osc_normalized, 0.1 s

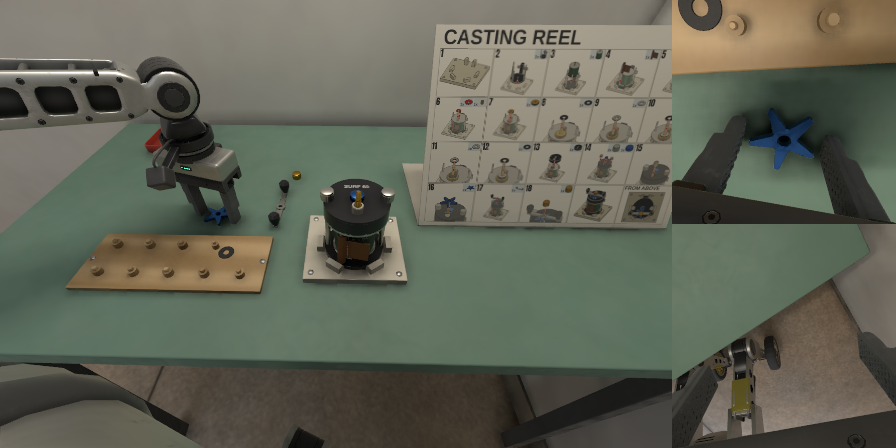R 400 -357 1075, 0 0 -100, 0 -100 0, 110. L 380 362 862, 0 0 -100, -7 100 0, 58. Base. Head 22 45. Camera 115 30 1204, 65 26 -71, 37 -93 0

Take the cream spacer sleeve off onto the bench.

[0.000, 0.000, 0.000, 0.000, 0.000, 0.000, -1.00, 0.001, -0.020, 0.075, 0.000, 0.000, 0.000, -0.06, 0.000, 0.000, 0.000, 0.000, 0.000]
